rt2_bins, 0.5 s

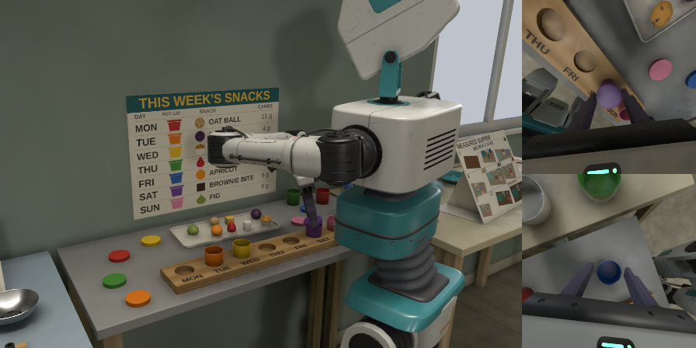R 278 -325 46, -17 -17 -97, -71 71 0, 72. L 326 -87 77, -18 -18 -97, 71 -71 0, 58. Base. Camera -425 1019 633, 63 -72 -30, -75 -66 2

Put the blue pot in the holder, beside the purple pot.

0 128 128 128 128 128 128 161 125 125 122 162 94 125 159 128 128 128
